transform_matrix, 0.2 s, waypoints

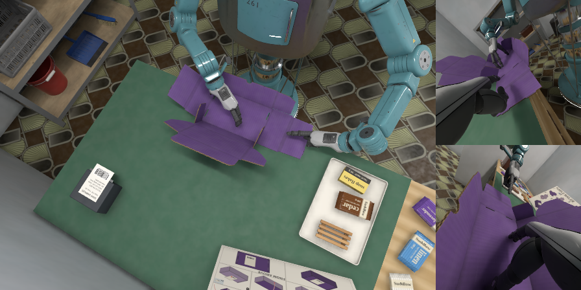R 391 -18 866, 2 2 -100, 53 84 3, 96, tips 15 -13 123, 22 106 124, 4 110 125. L 405 312 872, 3 -11 -99, -17 98 -11, 0, tips 26 -84 87, 27 -144 97, 6 -40 64. Base. Camera 790 201 1847, -25 -20 -95, -41 91 -8
right matrix: -0.845 0.534 0.023 0.391 0.535 0.845 0.019 -0.018 -0.009 0.028 -1.000 0.866; gripper: 0.096; thumb: 0.015 -0.013 0.123; index: 0.022 0.106 0.124; middle: 0.004 0.110 0.125
left matrix: -0.985 -0.168 0.030 0.405 -0.171 0.979 -0.109 0.312 -0.011 -0.113 -0.994 0.872; gripper: 0.000; thumb: 0.026 -0.084 0.087; index: 0.027 -0.144 0.097; middle: 0.006 -0.040 0.064
base: 0.000 0.000 0.000

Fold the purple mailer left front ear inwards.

right matrix: -0.844 0.536 -0.001 0.388 0.536 0.844 -0.004 -0.021 -0.001 -0.004 -1.000 0.853; gripper: 0.092; thumb: 0.016 -0.002 0.126; middle: 0.005 0.093 0.128
left matrix: -0.977 -0.212 0.026 0.351 -0.214 0.969 -0.125 0.321 0.001 -0.128 -0.992 0.867
